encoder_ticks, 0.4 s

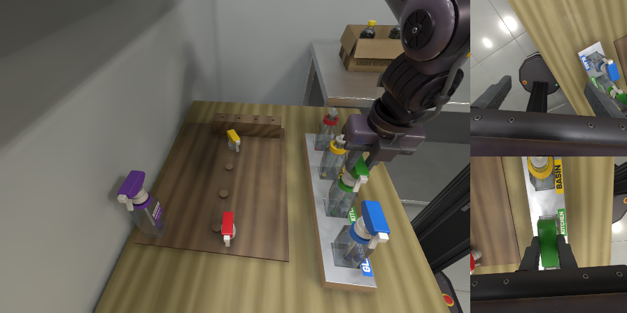R joints 98 72 -115 126 -83 -6 109, 314 -322 206, -14 -10 -99, -56 83 0, 24. L joints 146 -8 -135 99 -28 48 -159, 441 -50 385, 0 0 -100, 0 -100 0, 110. Torso joints 921. Base. Camera 723 -285 562, -52 -49 -70, -67 74 -2
3161,2872,734,3477,1100,1984,3287,24,3710,1959,517,3169,1724,2593,238,110,921,0,0,2048

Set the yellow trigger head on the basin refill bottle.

3161,2870,734,3473,1098,1990,3289,42,3709,1958,517,3168,1724,2593,238,110,921,0,0,2048
